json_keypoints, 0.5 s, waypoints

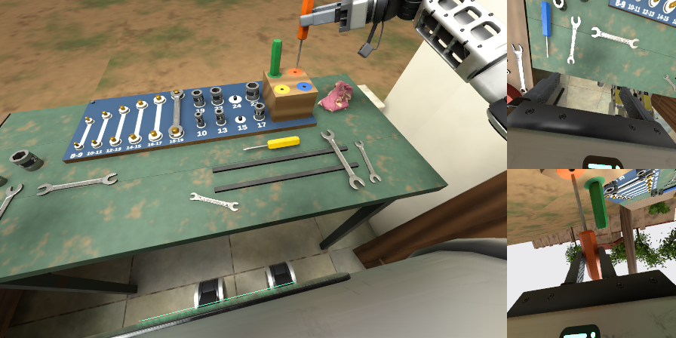R 616 -251 229, 48 83 -26, -86 50 0, 26. L 328 406 216, 0 0 -100, 0 -100 0, 110. Base. Head -12 55. Camera 110 -15 389, 56 -12 -82, -21 -98 0
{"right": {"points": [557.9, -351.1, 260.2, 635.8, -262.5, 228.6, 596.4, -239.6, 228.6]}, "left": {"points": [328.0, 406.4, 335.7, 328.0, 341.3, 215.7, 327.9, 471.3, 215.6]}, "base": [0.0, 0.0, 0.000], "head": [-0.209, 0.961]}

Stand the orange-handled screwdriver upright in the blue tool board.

{"right": {"points": [558.2, -350.4, 247.8, 625.0, -255.3, 216.3, 607.7, -245.2, 216.3]}, "left": {"points": [328.0, 406.3, 335.7, 328.0, 341.3, 215.7, 327.9, 471.3, 215.7]}, "base": [0.1, 0.1, 0.000]}
